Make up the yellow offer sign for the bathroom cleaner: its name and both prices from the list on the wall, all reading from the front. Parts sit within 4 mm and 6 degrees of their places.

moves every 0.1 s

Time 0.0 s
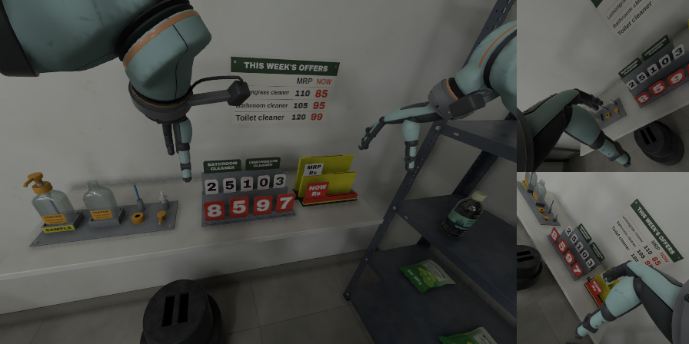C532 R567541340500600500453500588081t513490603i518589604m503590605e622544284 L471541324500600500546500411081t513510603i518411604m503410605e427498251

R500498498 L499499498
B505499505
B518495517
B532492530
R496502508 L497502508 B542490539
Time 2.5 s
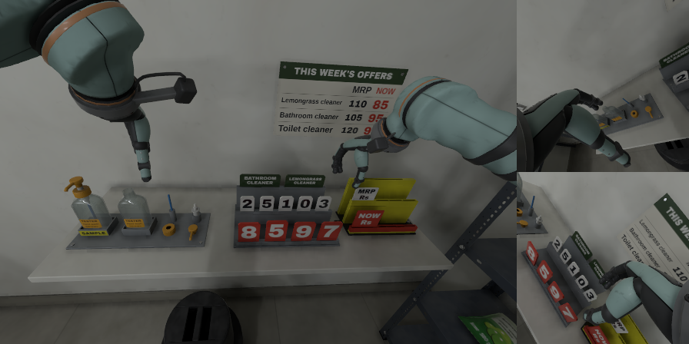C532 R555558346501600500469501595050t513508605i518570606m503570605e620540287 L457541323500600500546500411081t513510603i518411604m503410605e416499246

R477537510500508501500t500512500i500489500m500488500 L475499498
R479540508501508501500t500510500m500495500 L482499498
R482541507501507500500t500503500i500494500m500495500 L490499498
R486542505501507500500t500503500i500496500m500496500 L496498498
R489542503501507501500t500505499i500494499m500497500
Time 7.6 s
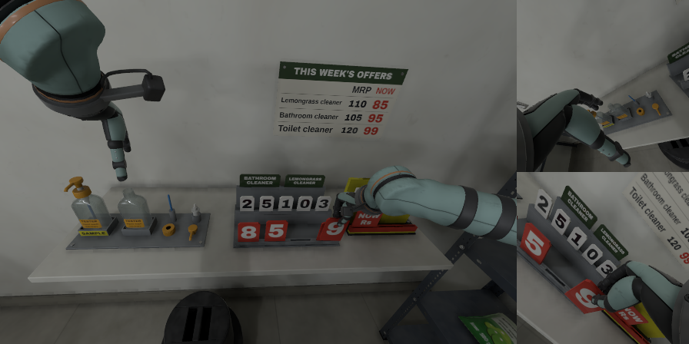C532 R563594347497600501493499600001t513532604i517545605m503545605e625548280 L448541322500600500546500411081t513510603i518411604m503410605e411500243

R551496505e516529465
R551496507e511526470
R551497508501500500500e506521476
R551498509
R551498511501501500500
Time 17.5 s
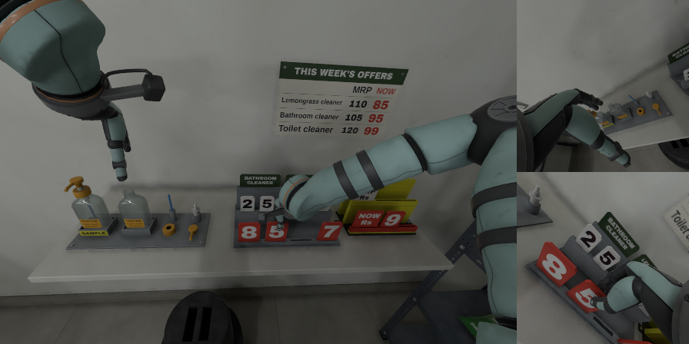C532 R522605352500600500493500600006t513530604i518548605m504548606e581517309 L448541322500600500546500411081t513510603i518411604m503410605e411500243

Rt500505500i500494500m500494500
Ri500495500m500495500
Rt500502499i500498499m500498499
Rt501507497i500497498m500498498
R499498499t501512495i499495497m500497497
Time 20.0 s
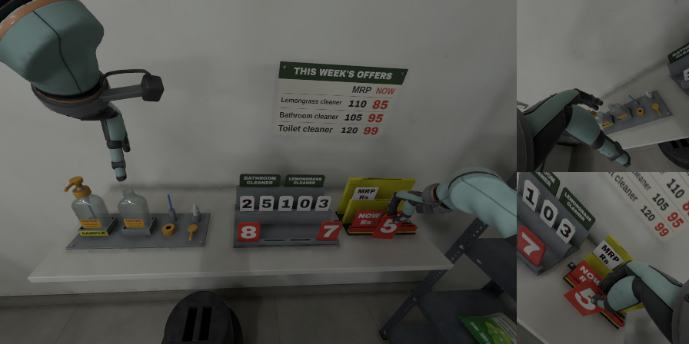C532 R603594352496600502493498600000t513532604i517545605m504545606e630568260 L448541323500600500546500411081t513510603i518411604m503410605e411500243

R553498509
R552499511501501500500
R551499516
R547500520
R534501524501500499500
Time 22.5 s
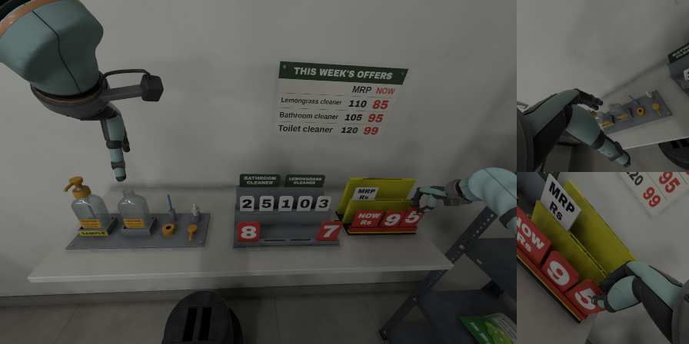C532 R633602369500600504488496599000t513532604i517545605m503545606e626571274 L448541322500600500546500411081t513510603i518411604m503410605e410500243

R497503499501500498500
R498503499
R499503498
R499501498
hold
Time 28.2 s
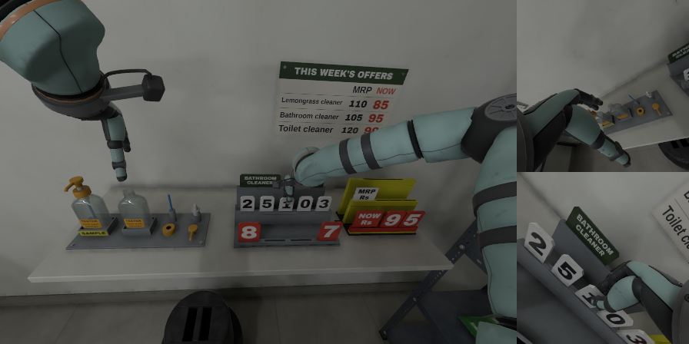C532 R530599373500600500494500600003t513530605i518545606m504546605e581516308 L448541322500600500546500411081t513510603i518411604m503410605e411500243

Rt500503499i499495499m500500499
Rt501509497i499494498m500500499
Rt501515495i499493497m500499499
Ri499492497m500497499
R499493498i499490497
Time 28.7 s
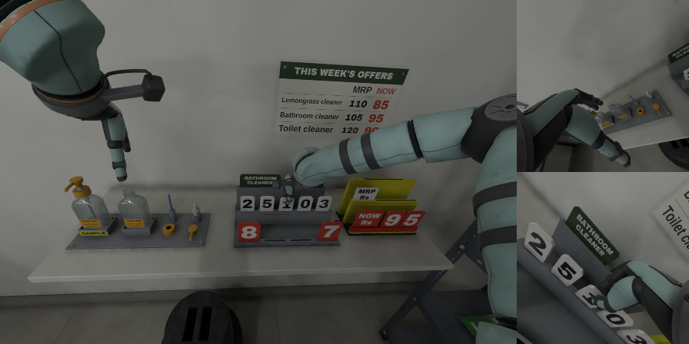C532 R530599373500600500494500600001t513531604i517544606m504545605e581516308 L448541322500600500546500411081t513510603i518411604m503410605e411500243

R499487498
R500483498
R501481497
R502478492
R507477487
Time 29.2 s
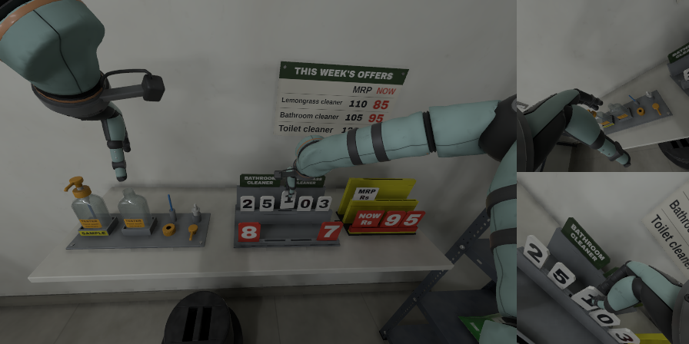C532 R531591372500600500494500600001t512531604i517543606m503545605e584514305 L448541322500600500546500411081t513510603i518411604m503410605e411500243

R521477485501500501500
R536478486e548518481
R545483490500500501500
R549488493
R550492495500500500500i500493497m500496498
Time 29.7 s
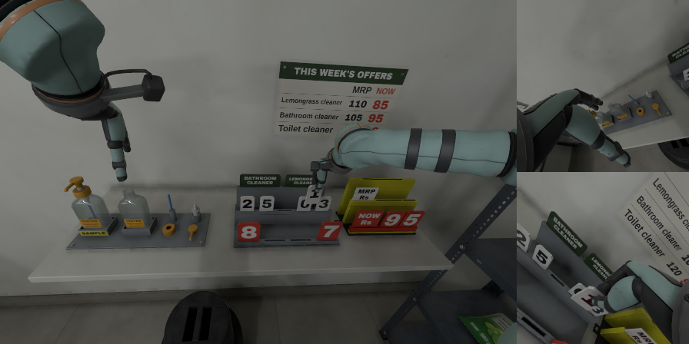C532 R550581366498600501493499600001t512531604i517543606m503545605e609527295 L448541322500600500546500411081t513510603i518411604m503410605e411500243

R549493498
R549494499500501500500e526547481
R550494499e520541480
R552495500501501500500e515533480
R552496502e510525483
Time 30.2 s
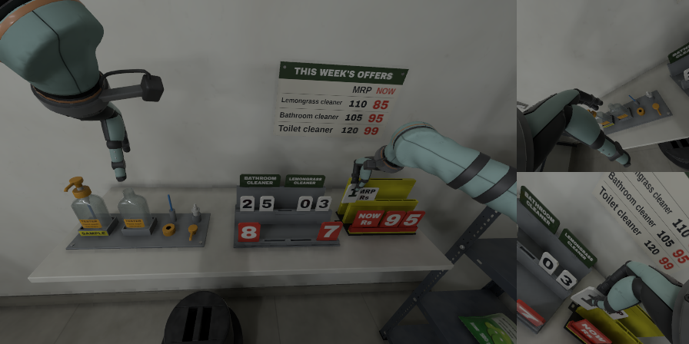C532 R578579366496600502494498600001t512530605i517542605m503545605e624553284 L448541322500600500546500411081t513510603i518411604m503410605e411500243

R551498504500500500500
R551499506500500500500
R550499509501501500500
R547501511501501500500
R537504516
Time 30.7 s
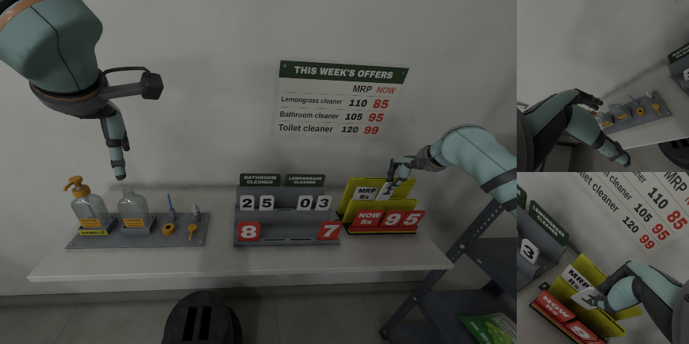C532 R605579371494600502494497600000t512531605i517542605m503545605e626561279 L448541322500600500546500411081t513510603i518411604m503410605e411500243

R525506519501501500500
R513505517
R504503512
R500500505
R500498500t503513496i500494498
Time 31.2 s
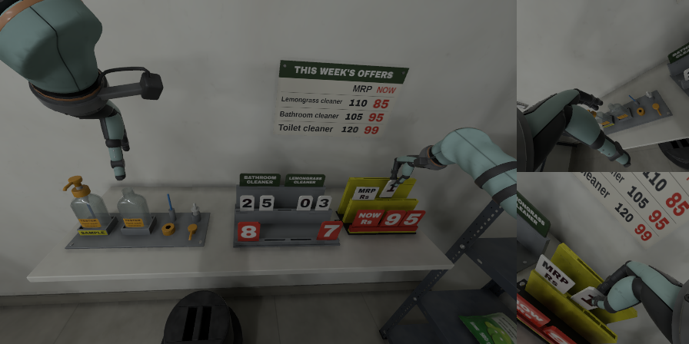C532 R612582379494600503494497600000t512531605i517542605m503545605e623560284 L448541322500600500546500411081t513510603i518411604m503410605e411500242

hold
hold
hold
R498500500498503501500
R497501500496506502500
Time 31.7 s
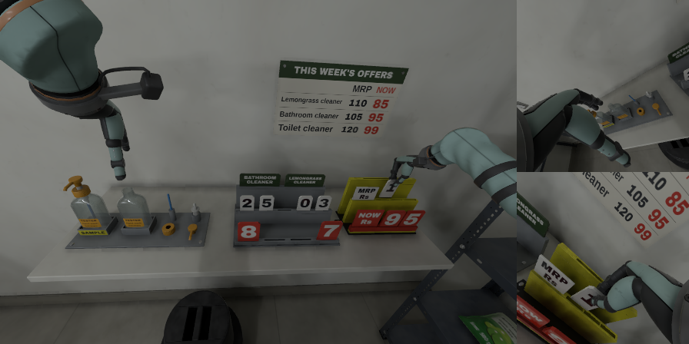C532 R611583379493600502496498600001t512531605i518543606m503545605e623559285 L448541322500600500546500411081t513510603i518411604m503410605e411500243

R498501500496507502500
R499501500496506502500
R499501499498504501500
R500503498
R501503498
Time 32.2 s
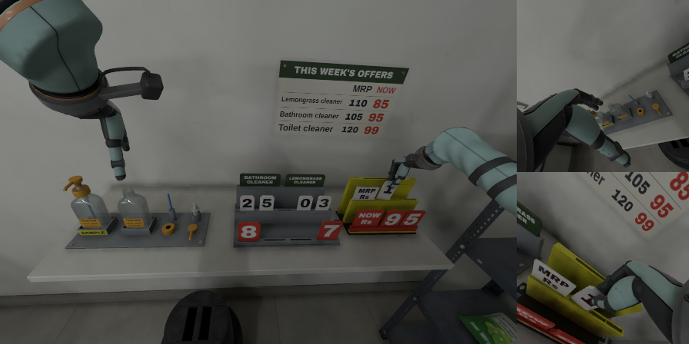C532 R611585380491600497505503600001t513531605i518543606m503545605e623556286 L448541322500600500546500411081t513510603i518411604m503410605e411500243

R502501498
R501501498500500498500
R498502498500500496500
R496502498500500495500
R496502498501500495500
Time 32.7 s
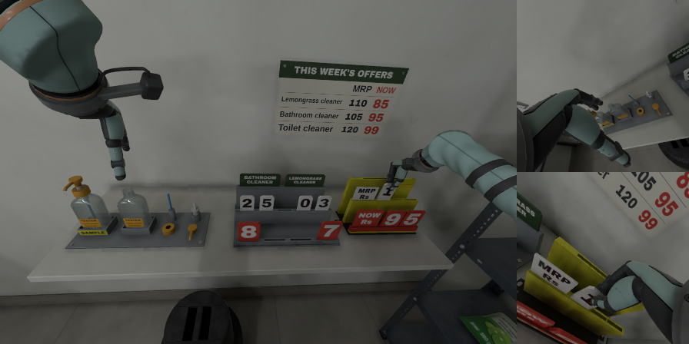C532 R611587380495600497506503600001t512531605i518543606m503545605e623556286 L448541322500600500546500411081t513510603i518411604m503410605e411500243

R496503498501500497500
R497503498500500498500
R499503498
R500503498
R499502498
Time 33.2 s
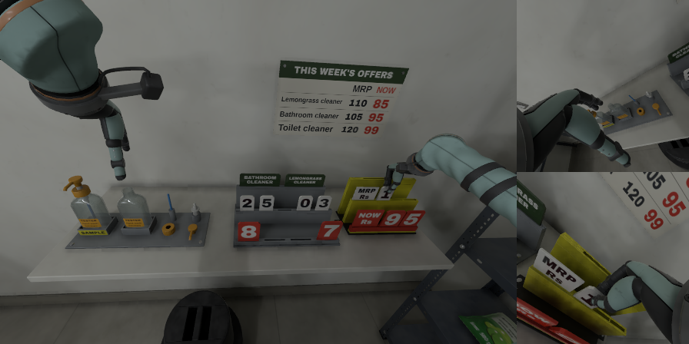C532 R610589380499600498506502600001t512531605i518543606m503545605e623557286 L448541322500600500546500411081t513510603i518411604m503410605e411500243

Rm501495497
hold
hold
R500499497t502509497i499496498m500497498
R500498495t500502500i500499500m500499500
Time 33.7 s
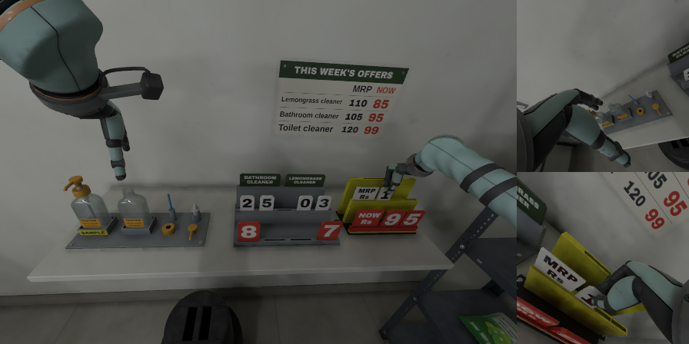C532 R610590380499600498506502600001t513531605i518543606m504545605e623557285 L448541322500600500546500411081t513510603i518411604m503410605e411500243

Rt500499500i500501500m500501500
Rt500499500i500502501m500501500
Rt500498500m500502500
Rt500498500i500503501m500503500
Rt500494500i500509500m500506500
Rt500497499i500508498
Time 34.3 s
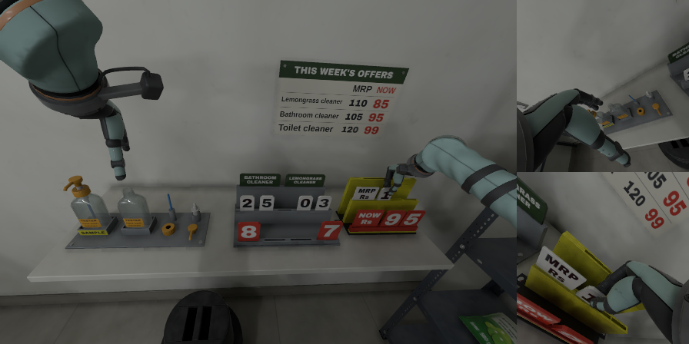C532 R610590379499600498506502600007t512528605i518546607m504548605e623558285 L448541322500600500546500411081t513510603i518411604m503410605e411500243

Rt500499499i500510499
R499494498i500504500
R499484498i500501500m499500500
R496478498i500498500
R489479497500499500500
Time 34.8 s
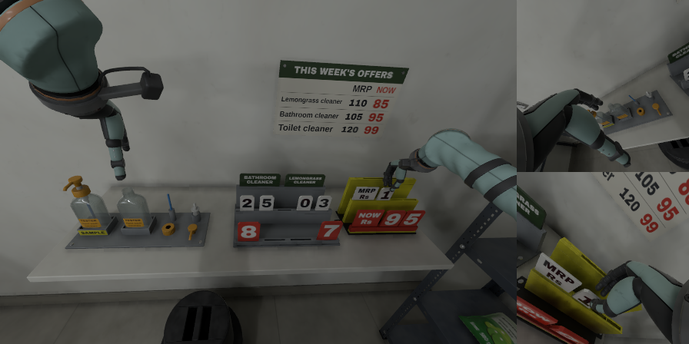C532 R609585379499600498506502600015t512526604i518554605m503553605e623555285 L448541322500600500546500411081t513510603i518411604m503410605e411500243

R479483496501498500500t500496500i500503500m500504500
R466489496501497500500
R456494495
R452497495500498500500
R451499495500497500500
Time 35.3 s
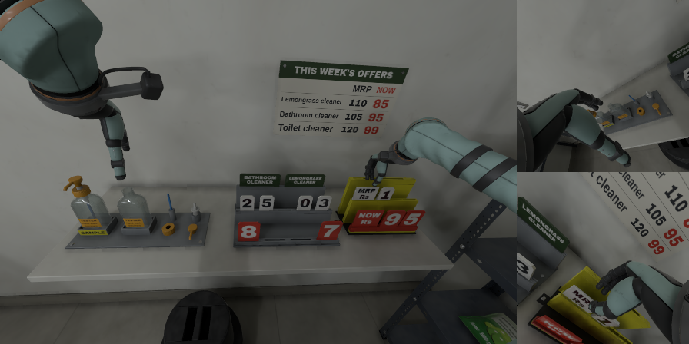C532 R590581377500600498502502600022t512522604i518556605m503556605e621548288 L448541322500600500546500411081t513510603i518411604m503410605e411500243

R450500495501497500500
R450501494
R451502494500498501500
R452503495500497501500
R452505495501498501500
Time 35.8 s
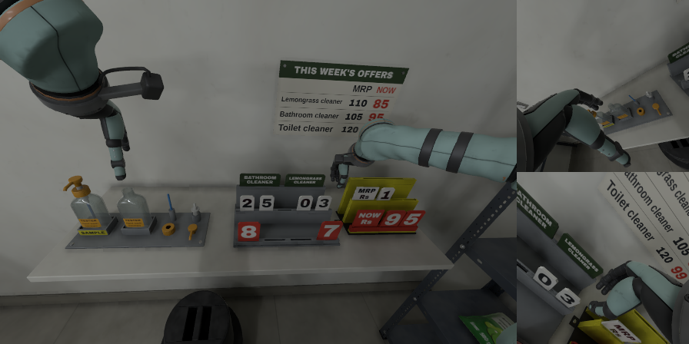C532 R563583375501600499497501600022t512522604i518556605m503556605e609525294 L448541322500600500546500411081t513510603i518411604m503410605e411500243

R455509494501498501500
R463512495501497501500
R474513497
R487512498500499501500
R495509498
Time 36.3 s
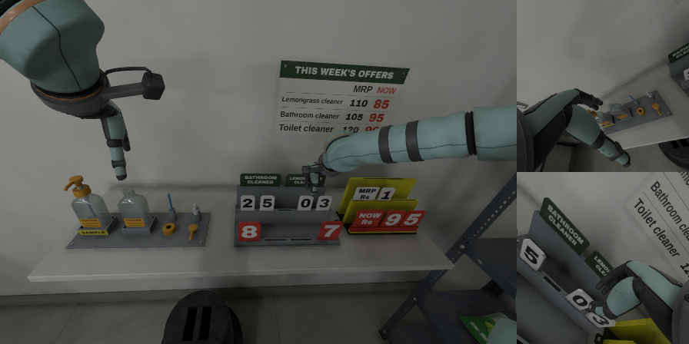C532 R546590374500600500494500600022t512522604i518556605m503557605e593514300 L448541322500600500546500411081t513510603i518411604m503410605e411500243

hold
R500499498
hold
hold
R500505498i500499500
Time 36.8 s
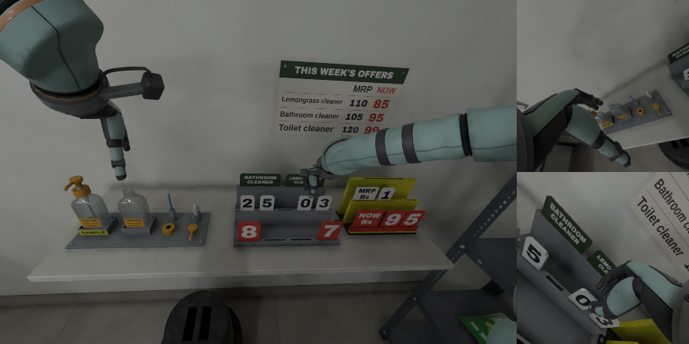C532 R546591374500600500494500600022t512522604i518556605m503557605e592514301 L448541322500600500546500411081t513510603i518411604m503410605e411500243

R500513498t501504500i500497500m500499500
R500514498t501501500i500498500m500498500
R499511498t500504500i500495500m500496500
R499507498i500495500m500496500
R500503498i500495500m500496500
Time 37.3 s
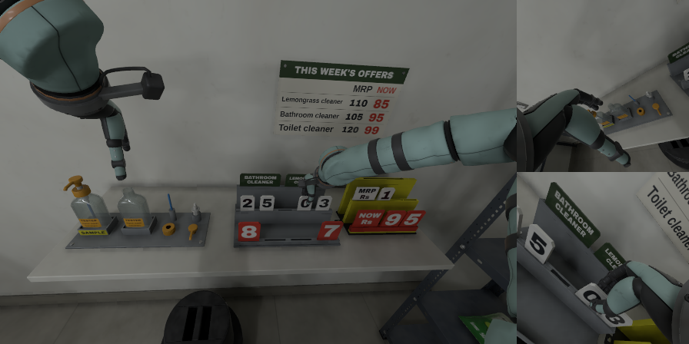C532 R546599374500600500494500600014t512526604i518551606m503552605e590515303 L448541322500600500546500411081t513510603i518411604m503410605e411500243

R500500499t500503501i500494500m500495501
Ri500494500m500495500
Rt500504500i500494500m500495500
Rt500506500i500495500m500494500
Rt500506500m500495500
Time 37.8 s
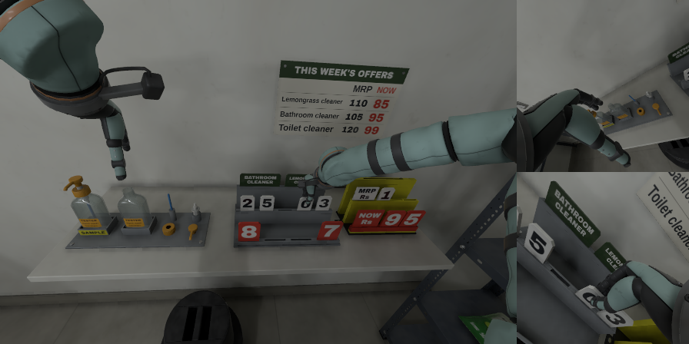C532 R546599374500600500494500600003t512530605i518545606m503545606e589515303 L448541322500600500546500411081t513510603i518411604m503410605e411500243

Rt500503499i499496498m500500499
Rt501508497i499494497m500500498
Rt502513495i499492497m500498498
R500497498t502514495
R500493498
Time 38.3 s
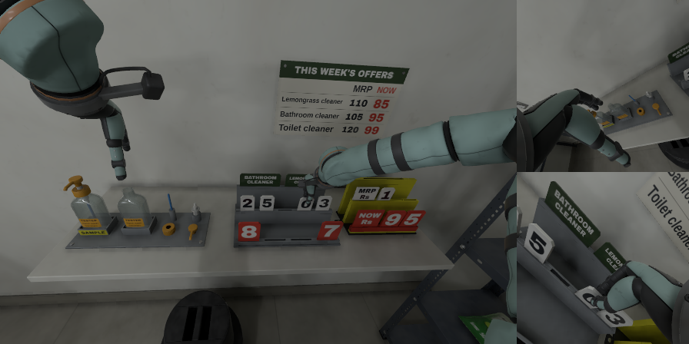C532 R546599374500600500494500600001t512530605i517542605m503544604e589515303 L448541322500600500546500411081t513510603i518411604m503410605e411500243

R500488498t501512495
R500483498
R500480497
R502479492
R507478487
